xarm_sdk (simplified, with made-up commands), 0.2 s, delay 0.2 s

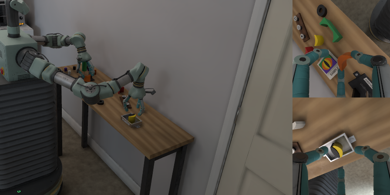R 475 -574 93, 0 4 -100, -87 -50 -2, 70, tips 0 -43 147, 38 22 147, -37 22 147. L 460 -72 104, 10 -43 -90, -94 26 -22, 57, tips 0 34 147, 35 -21 146, -29 -18 146. Base. Camera -507 -1774 971, 59 67 -46, 78 -61 11
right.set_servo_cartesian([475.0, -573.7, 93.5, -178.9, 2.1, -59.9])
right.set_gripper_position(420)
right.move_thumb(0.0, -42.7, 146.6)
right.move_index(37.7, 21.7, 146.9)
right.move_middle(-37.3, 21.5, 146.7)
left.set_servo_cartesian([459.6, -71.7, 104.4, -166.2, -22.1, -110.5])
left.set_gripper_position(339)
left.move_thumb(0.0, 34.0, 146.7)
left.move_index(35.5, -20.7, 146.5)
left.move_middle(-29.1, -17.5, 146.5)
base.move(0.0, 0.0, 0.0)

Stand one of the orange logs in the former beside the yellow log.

right.set_servo_cartesian([475.1, -573.6, 93.4, -179.0, 2.0, -59.9])
right.set_gripper_position(421)
right.move_thumb(0.0, -42.9, 146.7)
right.move_index(36.8, 21.5, 146.9)
right.move_middle(-37.7, 21.6, 146.8)
left.set_servo_cartesian([459.8, -71.7, 107.4, -166.3, -22.1, -110.4])
left.set_gripper_position(250)
left.move_thumb(0.0, 28.6, 145.3)
left.move_index(35.9, -21.2, 147.0)
left.move_middle(-24.2, -10.7, 144.4)
base.move(0.0, -0.1, 0.0)
